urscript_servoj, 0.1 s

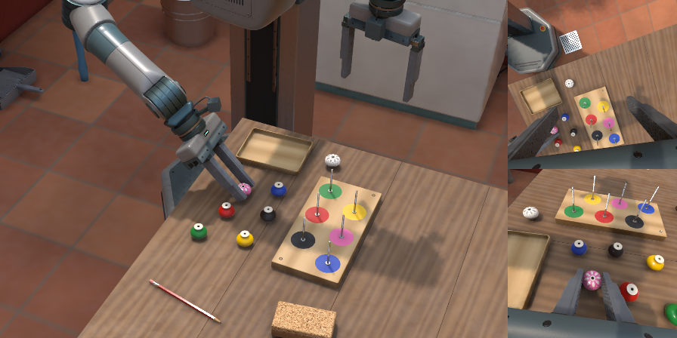R joints 88 -13 -101 65 -62 43 -38, 551 372 20, -15 65 -74, 98 22 0, 33. L joints 115 -3 75 108 61 97 70, 375 571 280, 0 0 -100, 0 100 0, 128. Torso joints 603. Camera 1646 1157 1250, -62 -43 -66, -57 82 0
servoj([1.5355, -0.2220, -1.7707, 1.1292, -1.0875, 0.7459, -0.6613]) # right
rq_move(188) # right
servoj([2.0045, -0.0557, 1.3047, 1.8861, 1.0686, 1.6898, 1.2217]) # left
rq_move(0) # left
set_torso([0.603])

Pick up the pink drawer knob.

servoj([1.5523, -0.2182, -1.7637, 1.1393, -1.0828, 0.7525, -0.6509]) # right
rq_move(217) # right
servoj([2.0066, -0.0608, 1.3141, 1.9037, 1.0818, 1.6872, 1.2078]) # left
